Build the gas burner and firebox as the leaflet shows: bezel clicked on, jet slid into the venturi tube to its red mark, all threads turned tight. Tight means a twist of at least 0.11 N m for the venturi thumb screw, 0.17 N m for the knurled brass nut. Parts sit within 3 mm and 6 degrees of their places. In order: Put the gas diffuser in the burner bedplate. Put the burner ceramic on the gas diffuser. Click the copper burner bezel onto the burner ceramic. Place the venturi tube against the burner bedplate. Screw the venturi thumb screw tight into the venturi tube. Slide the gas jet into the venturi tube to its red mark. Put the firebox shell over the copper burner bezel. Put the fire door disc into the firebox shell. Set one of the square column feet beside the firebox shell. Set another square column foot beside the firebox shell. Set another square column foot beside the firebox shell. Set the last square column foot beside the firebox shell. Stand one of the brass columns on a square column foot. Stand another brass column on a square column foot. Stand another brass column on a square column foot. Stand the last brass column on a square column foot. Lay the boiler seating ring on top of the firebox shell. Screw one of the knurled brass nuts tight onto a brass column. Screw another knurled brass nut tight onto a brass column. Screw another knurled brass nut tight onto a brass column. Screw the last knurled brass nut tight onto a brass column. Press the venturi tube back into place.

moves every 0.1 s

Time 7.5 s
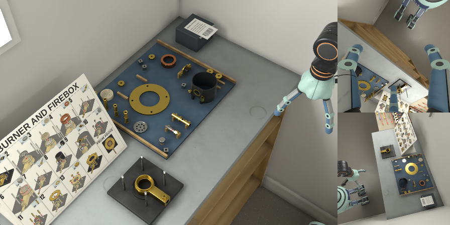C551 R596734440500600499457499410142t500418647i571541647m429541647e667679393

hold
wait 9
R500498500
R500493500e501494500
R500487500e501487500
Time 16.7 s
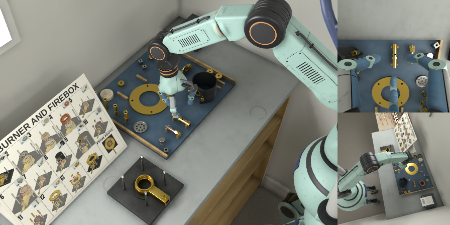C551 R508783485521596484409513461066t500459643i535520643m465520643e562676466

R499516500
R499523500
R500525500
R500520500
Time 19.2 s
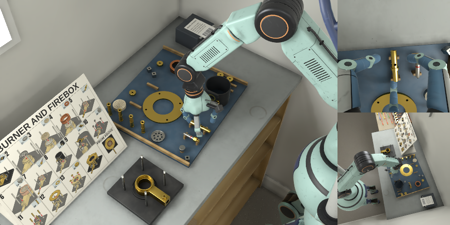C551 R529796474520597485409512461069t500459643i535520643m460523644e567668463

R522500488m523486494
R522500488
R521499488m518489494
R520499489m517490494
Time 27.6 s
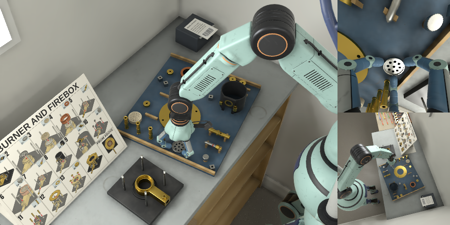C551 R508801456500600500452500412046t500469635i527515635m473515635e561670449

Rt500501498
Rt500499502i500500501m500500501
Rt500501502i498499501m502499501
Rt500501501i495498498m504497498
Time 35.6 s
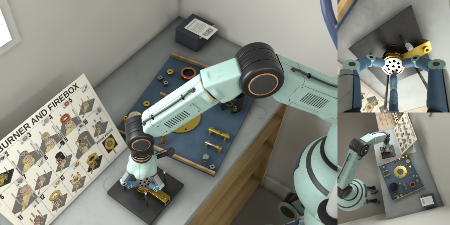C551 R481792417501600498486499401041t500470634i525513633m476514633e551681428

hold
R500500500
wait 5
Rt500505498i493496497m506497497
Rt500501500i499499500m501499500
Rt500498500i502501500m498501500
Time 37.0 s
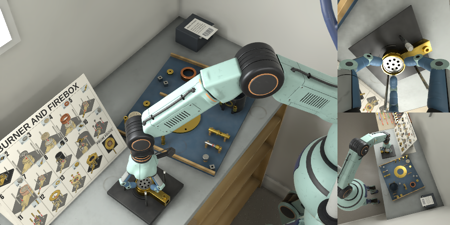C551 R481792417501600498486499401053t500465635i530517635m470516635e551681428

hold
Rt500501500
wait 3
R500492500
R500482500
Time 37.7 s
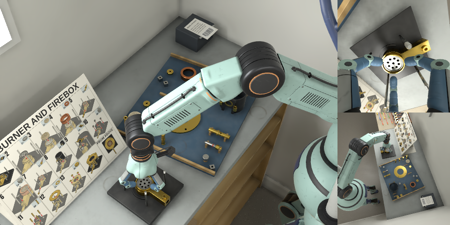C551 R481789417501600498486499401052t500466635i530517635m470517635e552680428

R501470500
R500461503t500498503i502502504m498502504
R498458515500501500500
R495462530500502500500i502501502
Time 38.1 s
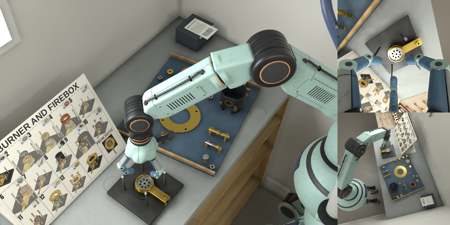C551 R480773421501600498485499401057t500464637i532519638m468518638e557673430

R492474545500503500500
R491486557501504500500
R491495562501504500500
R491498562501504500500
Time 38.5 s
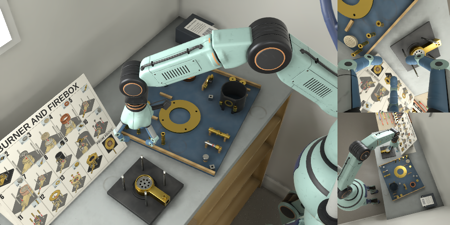C551 R476767446500600499479499402057t500464638i532518638m468519639e557673440

R491501563501505500500
R491504562501505500500
R491510560501504500500
R491516557501504500500
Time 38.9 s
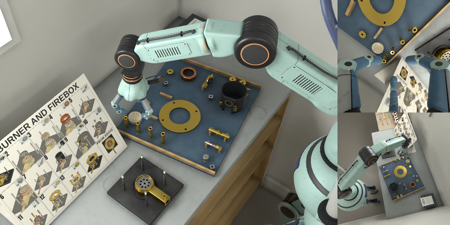C551 R473770473501600499473499404057t500464638i532518638m468519639e554681453

R493526548501504501500
R495534537501503501500
R497536521
R498532508
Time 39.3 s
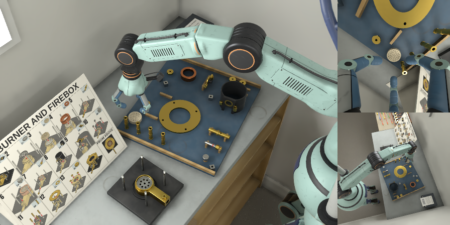C551 R470784487500600499469500405057t500464638i532518638m468519639e549694462

R499524501
R500515500
R501507500
hold
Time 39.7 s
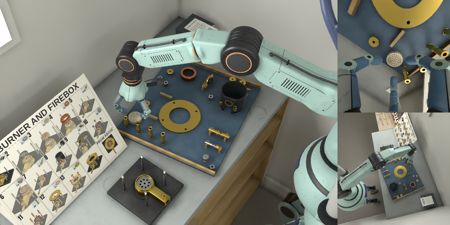C551 R471790487500600500469500405057t500464638i532518638m468519639e548698462

hold
hold
hold
R498506498
R497513497
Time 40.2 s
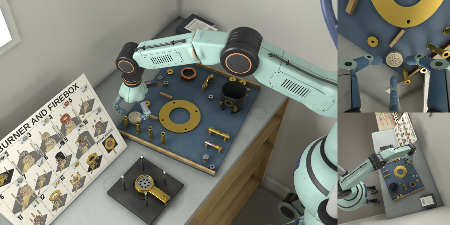C551 R470791487500600500469500405057t500464638i532518638m468519639e548698462

R498519498
R499520500
R500516500
R500509500
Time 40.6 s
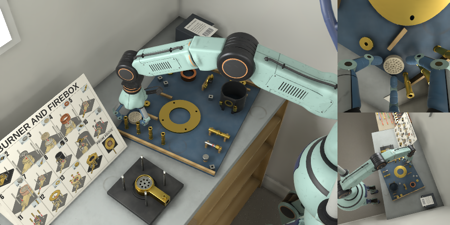C551 R470798486500600500469500405057t500464638i532518638m468519639e546703462

R500504500
R500502500t500501499i496498496m503498495
R500502500t500503497i498499500m501499500
R500503500t500505496i496498499m503498499
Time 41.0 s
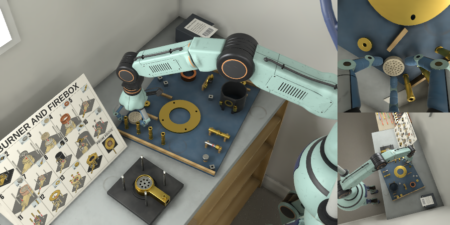C551 R470800486500600500469500405053t500466636i530517637m470517637e546704462

R500503500t500502497i496498496m503498496
R500502500t500501497i497499495
R500501500t500501499i498499497m502499497
Rt500502499i495497499m499501500
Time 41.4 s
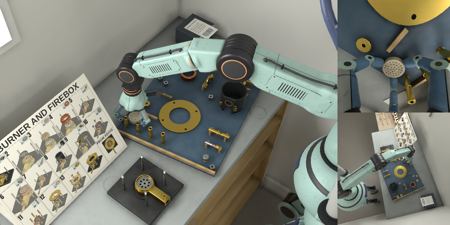C551 R470801486500600500469500405046t500468633i527515633m473515633e546704462

Rt500503500i498499500
R500500500t500499501i499499499m503498498
Rt500501500i496498497m508495496
Rt500504499i492496496m511493495
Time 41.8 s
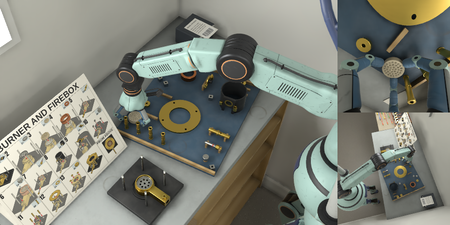C551 R470801486500600500469500405044t500469633i525514632m474515632e546704462

Rt500506498i491496496
hold
Rt500506498i492497497
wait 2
R500499500
R500496500
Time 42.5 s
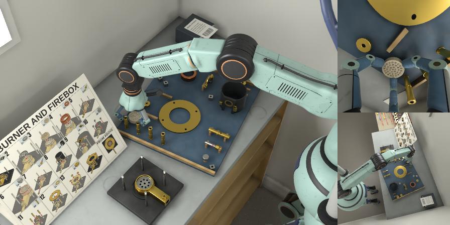C551 R470801486500600500469500405043t500469633i524514632m474514632e546704462

R500490500
R500483500
R500473500
R500464499
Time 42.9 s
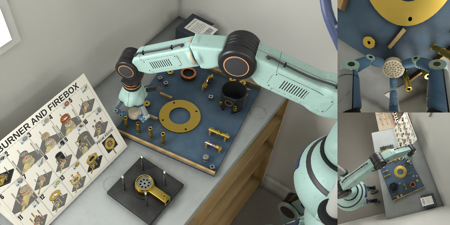C551 R470793486500600500469500405043t500469633i524514632m474514632e547700462

R501454494500496500500
R502450486500492499500
R505456471500489499500
R507468456500487499500
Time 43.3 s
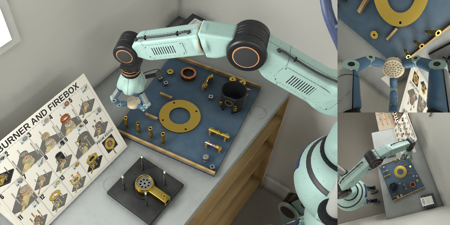C551 R471773479500600500479500402043t500469633i524514632m474514632e551687457

R509480447500485500500
R509488443499484500500
R509494442499484499500
R509498441500484499500
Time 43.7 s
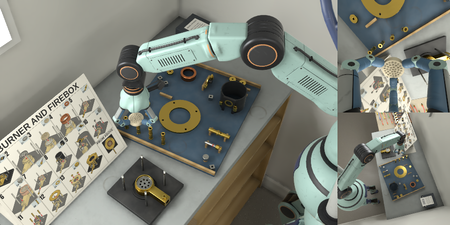C551 R475767455500600500503500400043t500469633i524514632m474514632e556676445

R510501442500484499500
R510502441499484500500t500506497i493497498
R509506443499485500500
R509511446499486499500
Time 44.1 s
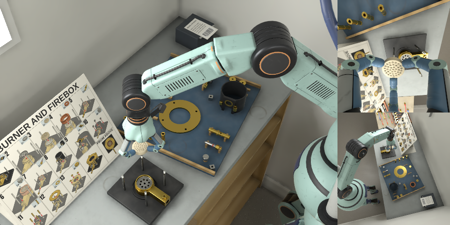C551 R479768429500600500527500404043t500470633i525514632m474514632e558671434

R506523460499490499500
R504533477499494500500
R502535490
R500530498
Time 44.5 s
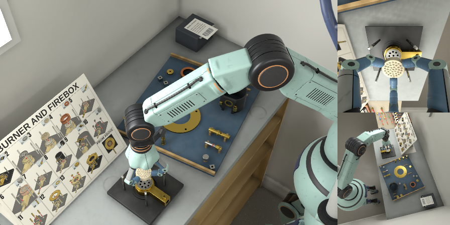C551 R481781417501600500537499407043t500470633i525514632m474514632e555675428

R500522500
R500513500
R500506500
R500502501
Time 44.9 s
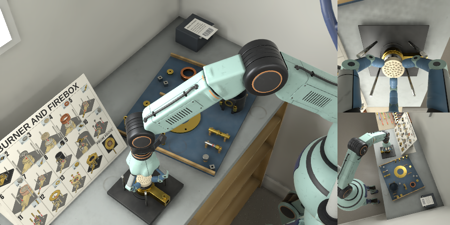C551 R481788417501600499537499407043t500470633i525514633m474514632e553679428

hold
Rt500506497i492496496m508494497
hold
hold
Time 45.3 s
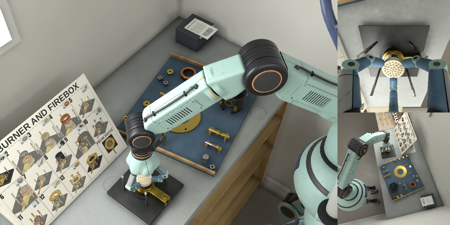C551 R481788417501600499537499407043t500470633i524514632m474514633e553679428

hold
R500500500501499500500
R500502500502499501500
R500504500
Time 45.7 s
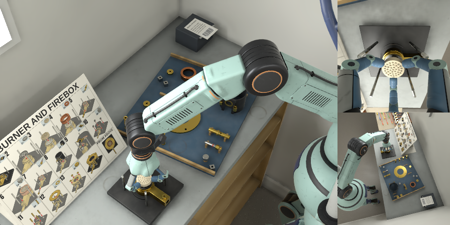C551 R481788417500600501538501407043t500470633i524514632m474514633e553679428

R500504500501500501500
R500504500
R500505500
R500506500
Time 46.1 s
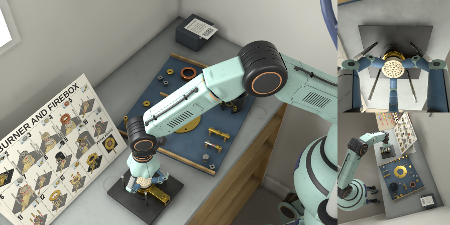C551 R481790417499600502538502407043t500470633i524514632m474514633e552679428

R500506500
R500504500
R500503500
hold
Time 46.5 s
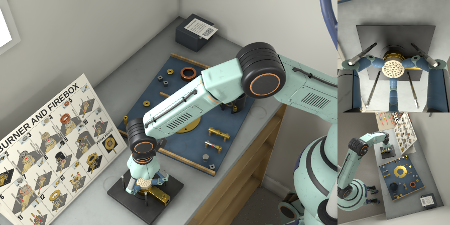C551 R481792417499600502538502407043t500470633i524514632m474514633e552680427

hold
Rt500505498i495497498m506496497
Rt500502499i498499499m502498499
Rt500499500i501500500m499500500
Rt500497501i503502500m497501501
Rt500495504i504502503m496502504
Rt500496503i505503504m496503504
Rt500498502i503502503m496504504
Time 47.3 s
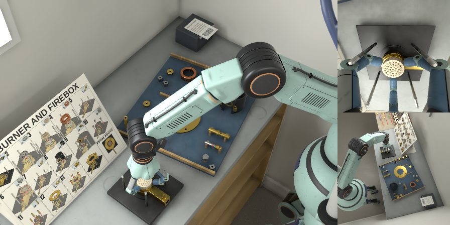C551 R481792417499600502538502407052t500465636i529516635m470516635e552680427

Rm498502501
Rm501500500
hold
hold
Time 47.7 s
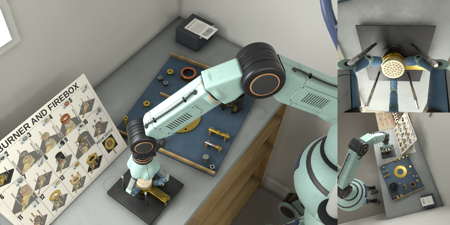C551 R481792417499600502538502407054t500465636i530517636m470518637e552680427

hold
R500492500
R500482500
R500470500
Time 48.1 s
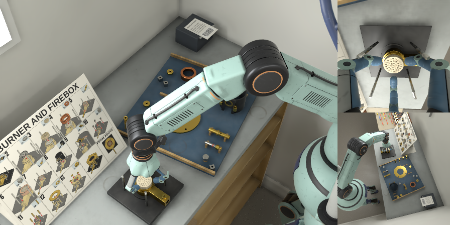C551 R481787417499600502538502407054t500465636i530517636m470518637e553678428

R501460502500501500500t500499502i506503507m495503506
R503455511500503500500t500492510i508505511m492504510
R507456523500505500500
R512470539500508500500t500495506m497502504
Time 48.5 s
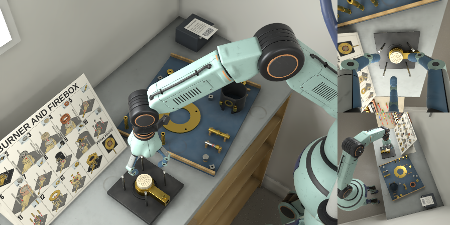C551 R483768424498600502532502405071t500457645i538522646m462522646e560669431

R516484554500510499500
R518493559500511499500
R518496559500512500500t500499500
R518498559500513500500
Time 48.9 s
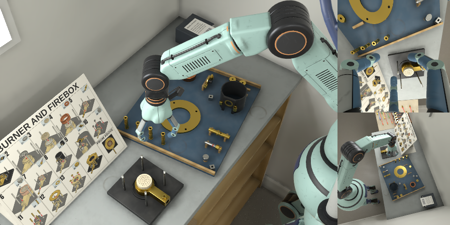C551 R491765450499600501515501401072t500457646i538522647m462522646e567662442

R519499559500514499500
R518500560500514499500
R519501561500514500500
R519500560500514500500
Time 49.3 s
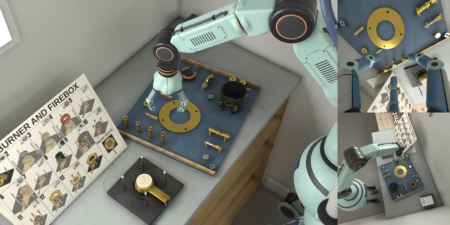C551 R500765477499600500493500400072t500456646i538522647m462522646e572661453

R518499559501514500500
R518500560501514500500
R519501559500513499500
R519502560500513499500
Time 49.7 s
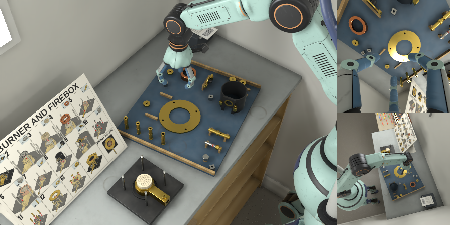C551 R508765503500600500473500404072t500456646i538522647m462522646e575662464

R518505559501512500500
R518510559501512500500
R518516555500511500500
R515525548500508500500
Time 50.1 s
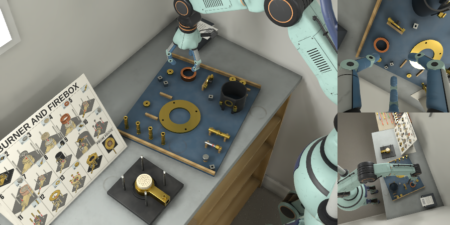C551 R516771528500600499456499410072t500456646i538522647m462522646e576669477

R512532538501505500500
R507534524501503500500
R503531511501501500500
R502524504
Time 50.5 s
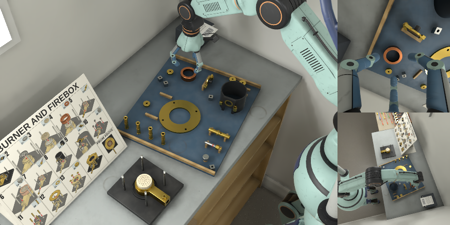C551 R519785537500600499453500412072t500456646i538522647m462522646e574678486

R501516501
R500507500
hold
hold
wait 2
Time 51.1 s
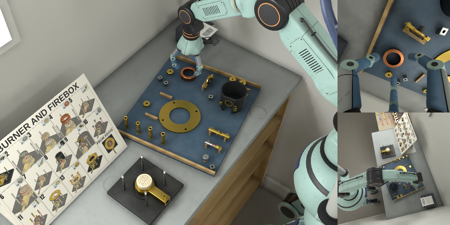C551 R519787538500600500453500412072t500456646i538522647m462522646e573680487

R499507500
R499515501
R499521501
R499522500
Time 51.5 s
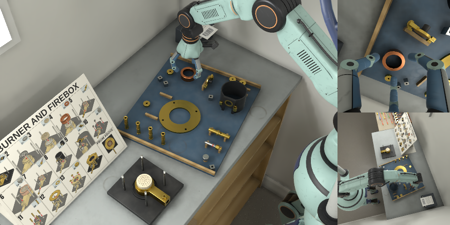C551 R518792538500600500453500412072t500456646i538522647m462522646e571684488

R499518500
R500512500
hold
hold
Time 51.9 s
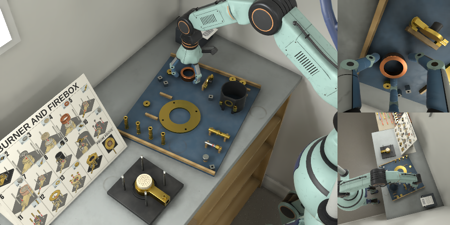C551 R518798538500600500453500412072t500456646i538522647m462522646e570687489

Rt500504496i496497494m505497494
Rt500505494
Rt500505494i496498494m504498494
R500500500t500505494i497498494m503498494
Rt500504495i496498494m504498494
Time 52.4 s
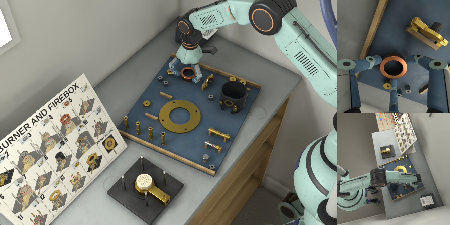C551 R518799538500600500453500412060t500462640i533519640m467519640e570687489

Rt500503497i496498494m503498496
Rt500502502i496498500m504498500
Rt500506502i491495500m510494499
Rt500512499i485491497m516491496
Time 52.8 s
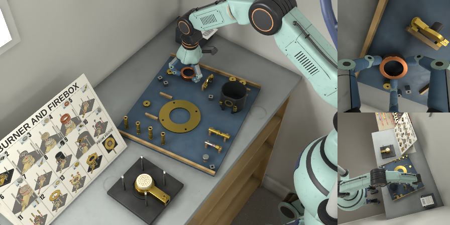C551 R518799538500600500453500412056t500464639i531518637m469518637e570687489

Rt500513497i484491495m516490494
Rt500513496
Ri484492494m515491494
Rt500513495
hold
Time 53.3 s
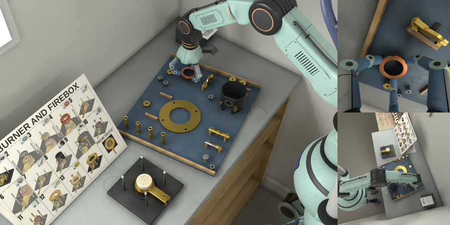C551 R518799538500600500453500412054t500464640i530517638m470517638e570686489

hold
R500499500
R500496500
R500490500
R500483500
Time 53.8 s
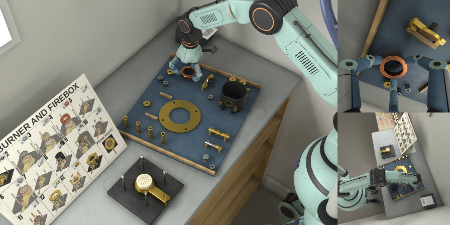C551 R518797538500600500453500412054t500464640i530517638m470517638e570685489

R500472500
R500462499
R497454492500497500500
R494452482500493499500
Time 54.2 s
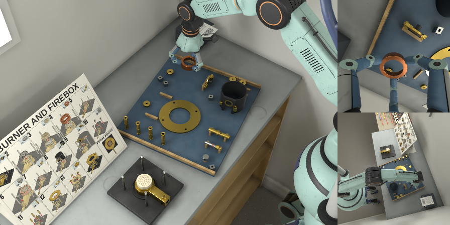C551 R518781537500600500455500411054t500464640i530517638m470517638e574677485

R490458468500491499500
R486468455499490500500t500514494i485491494
R483478447499489500500
R482487444500489500500
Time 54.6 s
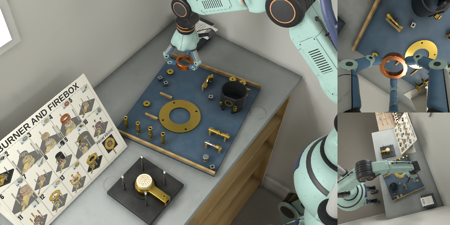C551 R512766518500600500469500405054t500465640i530517638m470517638e576666473

R482494443500488499500
R482497443499488499500
R482499443499488500500
R482499443499488500500
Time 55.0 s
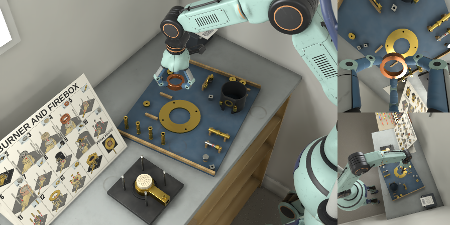C551 R504764493500600501487501401054t500465640i530517638m470517638e574662461

R482500442499488500500
R482500443499488500500
R482500442499487500500
R483500443499488500500
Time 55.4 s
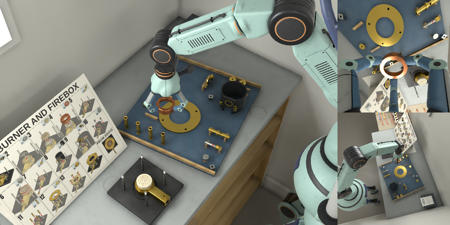C551 R497764471501600500503500400054t500465640i530517638m470517638e570661451

R482500442499488500500
R482500442499488501500t500514494i486491495m514491495
R482502443499489501500
R482503443499490500500
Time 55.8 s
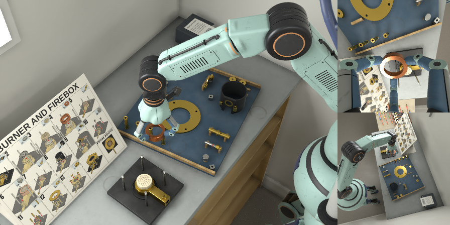C551 R488765442500600500523500403054t500465640i530517638m470518638e566664440

R483507443500490500500
R484512446500490500500
R488522460499493500500
R492532476499497501500
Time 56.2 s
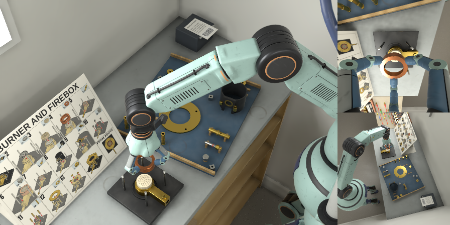C551 R482770420501600500536500407054t500465640i530517638m470518638e559671430

R496535489499499501500
R499530497
R501522501
R501515501
